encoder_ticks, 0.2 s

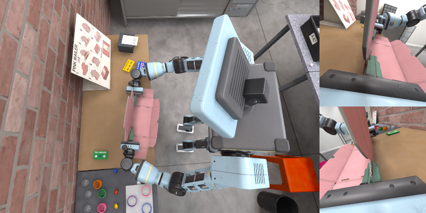R joints 52 24 -36 59 114 -73 85, 529 -110 35, 1 96 -26, 100 -1 -1, 2. L joints 49 20 -31 64 108 -72 89, 516 72 40, -1 -97 -25, -100 0 0, 0. Torso joints 470. Base. Camera 388 207 1092, -3 -29 -96, -100 -7 6
2640,2317,1644,2721,3345,1217,3017,2,2602,2270,1691,2777,3274,1227,3055,0,470,0,0,2048

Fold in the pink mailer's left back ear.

2641,2319,1641,2724,3339,1219,3018,0,2570,2301,1696,2836,3272,1234,3074,0,470,0,0,2048
